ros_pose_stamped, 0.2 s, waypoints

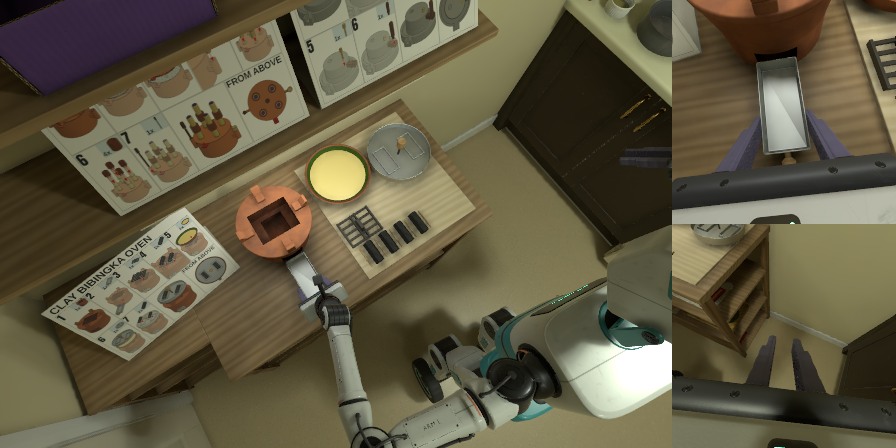R 393 -494 194, 60 29 -74, 42 -91 -1, 26. L 475 519 36, 52 7 -85, 13 -99 0, 67. Base. Camera 258 540 1229, 29 -14 -95, -43 -90 0
right_pose: {position: {x: 0.3933, y: -0.4936, z: 0.1936}, orientation: {x: -0.912, y: -0.199, z: -0.349, w: 0.080}}
right_gripper: {position: 0.0263}
left_pose: {position: {x: 0.4751, y: 0.5191, z: 0.0362}, orientation: {x: -0.960, y: -0.061, z: -0.273, w: 0.017}}
left_gripper: {position: 0.0674}
base: {forward: 0.0000, left: 0.0000, turn_left: 0.000}

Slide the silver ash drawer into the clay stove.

right_pose: {position: {x: 0.3932, y: -0.4936, z: 0.1936}, orientation: {x: -0.912, y: -0.199, z: -0.349, w: 0.080}}
left_pose: {position: {x: 0.4776, y: 0.5191, z: 0.0369}, orientation: {x: -0.960, y: -0.061, z: -0.274, w: 0.016}}
left_gripper: {position: 0.0575}
